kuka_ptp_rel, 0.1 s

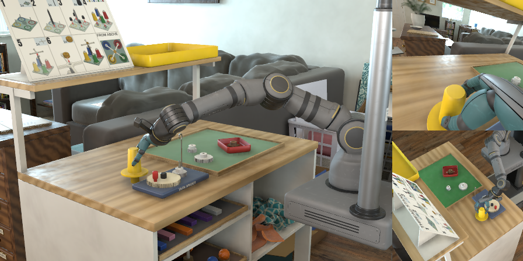R joints -29 58 47 60 90 -71 -39, 538 425 70, 39 40 -83, 72 -70 0, 38, tips 13 16 105, 18 65 105, 4 68 105. Torso joints 409. Camera -534 1330 533, 65 -71 -26, -74 -67 -1

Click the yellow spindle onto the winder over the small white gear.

GRIP(43.6)
